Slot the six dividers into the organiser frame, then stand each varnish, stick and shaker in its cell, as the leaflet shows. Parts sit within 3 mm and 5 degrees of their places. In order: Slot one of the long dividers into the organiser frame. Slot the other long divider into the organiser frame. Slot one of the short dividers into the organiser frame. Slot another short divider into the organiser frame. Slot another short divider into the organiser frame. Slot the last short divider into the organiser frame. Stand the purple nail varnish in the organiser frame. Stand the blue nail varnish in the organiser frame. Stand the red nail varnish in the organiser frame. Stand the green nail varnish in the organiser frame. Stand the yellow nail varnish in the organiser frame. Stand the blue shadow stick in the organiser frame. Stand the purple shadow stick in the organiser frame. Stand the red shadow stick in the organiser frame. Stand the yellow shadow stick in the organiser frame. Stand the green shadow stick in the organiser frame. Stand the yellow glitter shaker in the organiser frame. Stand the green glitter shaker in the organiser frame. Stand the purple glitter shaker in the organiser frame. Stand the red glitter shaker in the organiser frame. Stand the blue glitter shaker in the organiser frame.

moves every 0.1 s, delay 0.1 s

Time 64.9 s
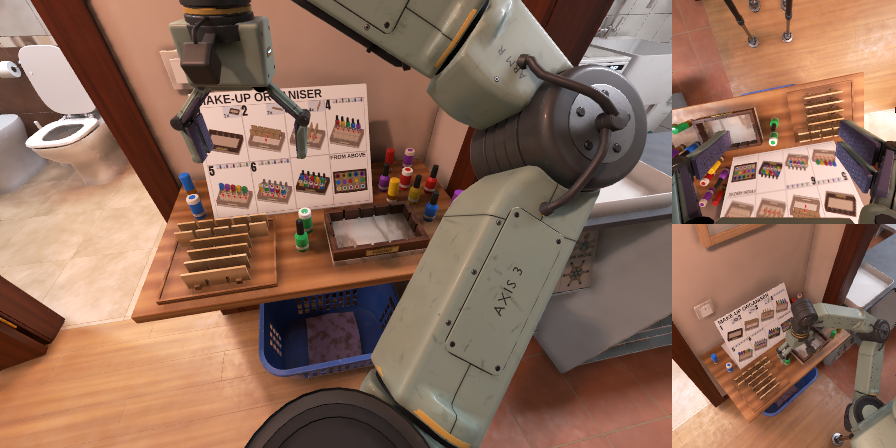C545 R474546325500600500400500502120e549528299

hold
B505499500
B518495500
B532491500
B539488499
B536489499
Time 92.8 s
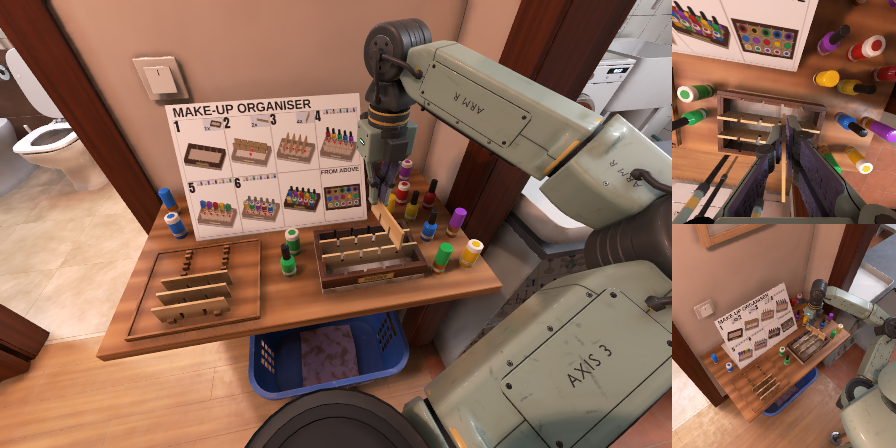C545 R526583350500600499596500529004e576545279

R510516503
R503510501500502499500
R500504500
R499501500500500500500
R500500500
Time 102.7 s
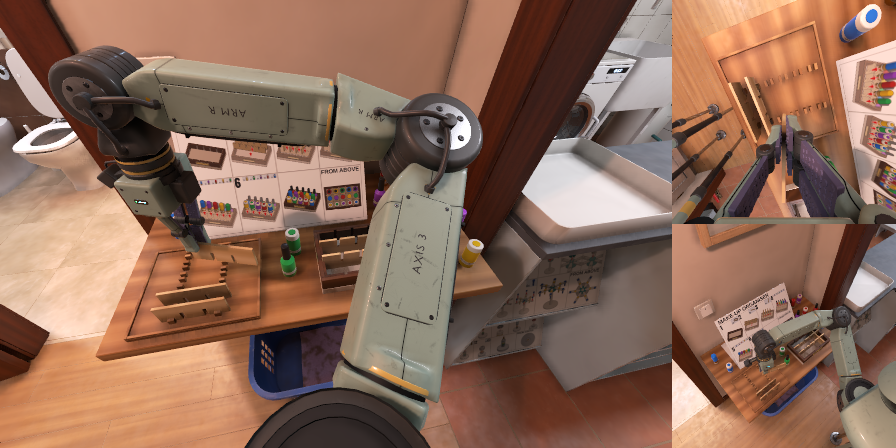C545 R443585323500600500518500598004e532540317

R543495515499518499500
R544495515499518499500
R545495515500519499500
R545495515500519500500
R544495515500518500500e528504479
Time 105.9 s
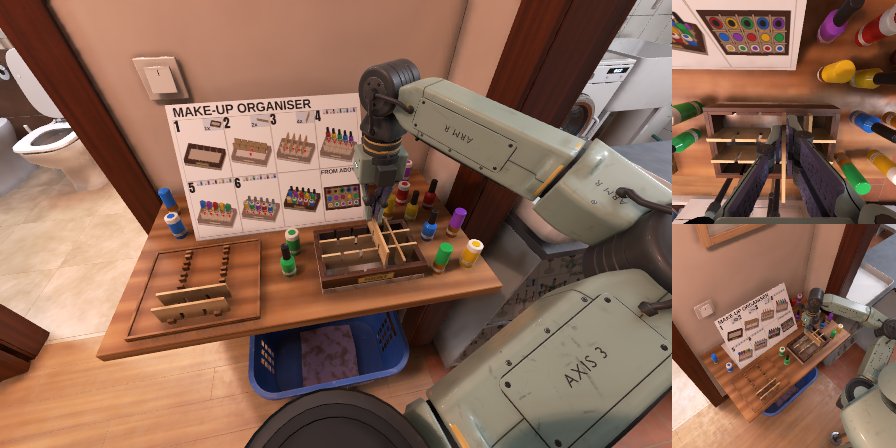C545 R522594349499600500598501518004e578549280

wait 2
R500502500
R500504500
R500504500
R500502500
hold
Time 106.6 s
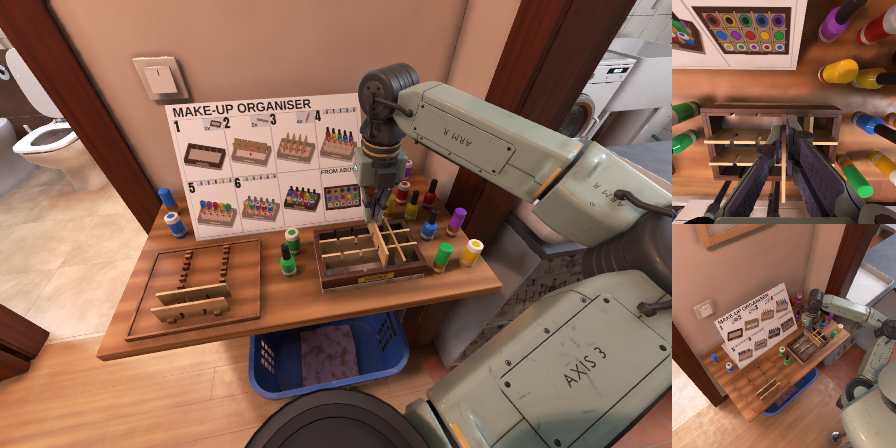C545 R522595349499600500598501518004e578549280

hold
R500506500
R500512500
R500515500
R500513500
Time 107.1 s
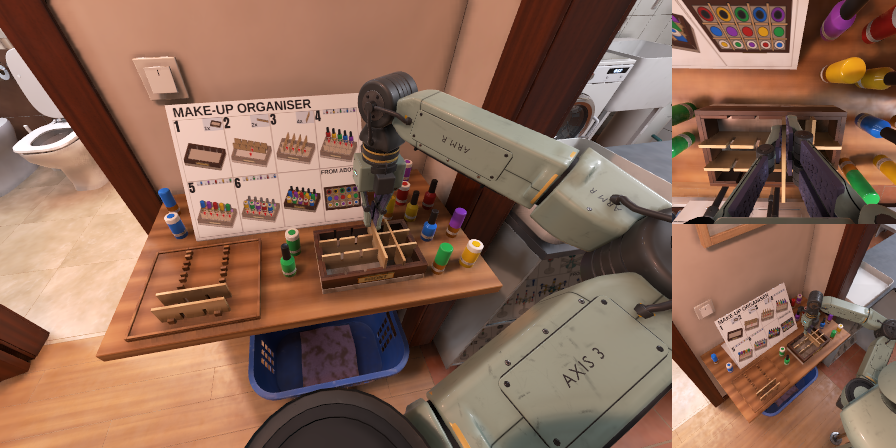C545 R522599349499600500598501518004e578551280

R500509500
R500505500
R500503500
hold
hold
R500501500500500500510
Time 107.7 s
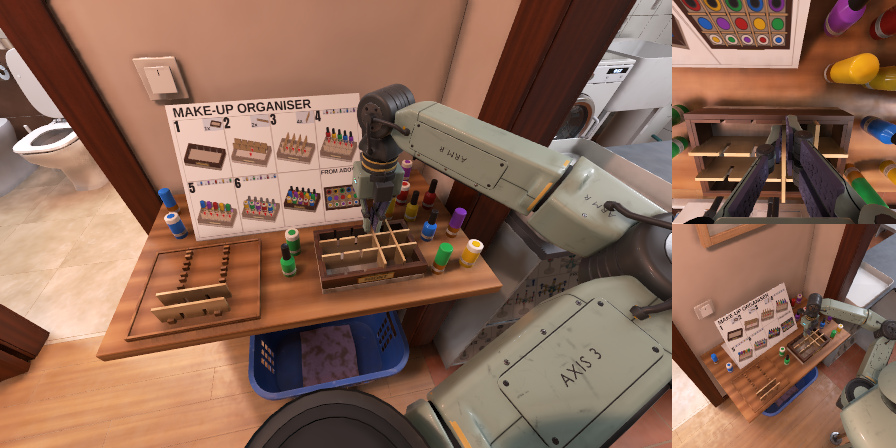C544 R522602349499600500598501518004e579552280

hold
hold
hold
R501500500
hold
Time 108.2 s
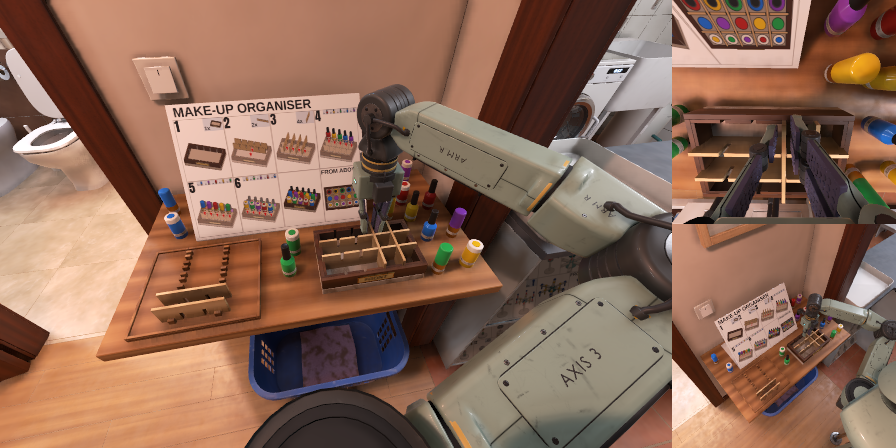C545 R522602349499600500598501518016e579553280

hold
hold
R497487499500497500500
R491475496500493500500
R478474491500488500500
R466480486500483500500
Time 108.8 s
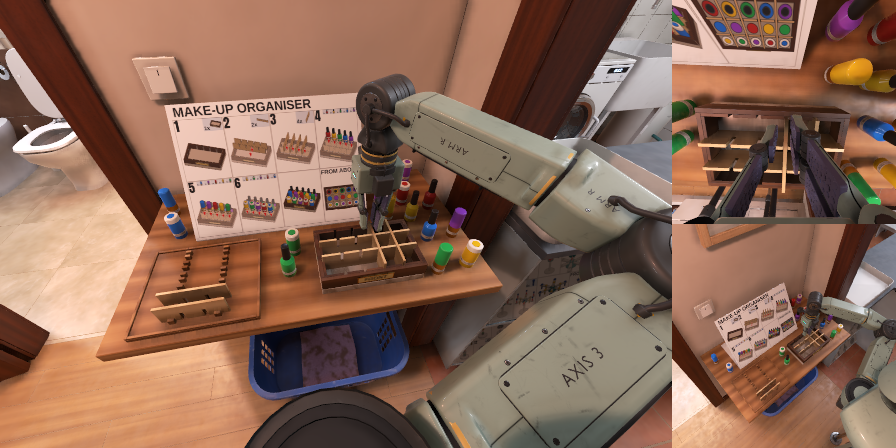C545 R520597349499600500597501523016e578550280

R459488483500481500500
R456492481500481500500
R456495481500481500500
R456496481499481500500e484499523
R456497482499481500500
